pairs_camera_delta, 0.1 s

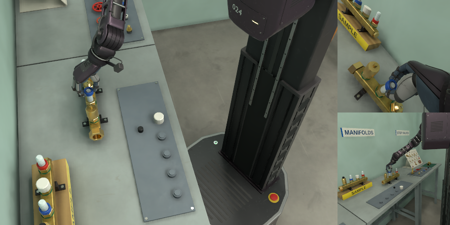R -249 -67 1288, 0 60 80, -92 32 -24, 21, tips 12 22 104, 20 55 105, 5 56 105, -8 36 47, -18 35 43. Base. Camera 1123, 0 -60 -80

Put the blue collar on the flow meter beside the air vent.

position x=+1 y=+10 z=+14 rotation rx=+0.0 ry=-0.1 rz=+0.0 grip=-15 thumb thumb_x=+1 thumb_y=+17 thumb_z=-5 index index_x=-1 index_y=-8 index_z=-2 middle middle_x=+0 middle_y=-9 middle_z=-3 ring ring_x=+0 ring_y=+0 ring_z=+0 little little_x=+1 little_y=-1 little_z=+1 | base forward=+0 left=+0 turn_left=+0.0
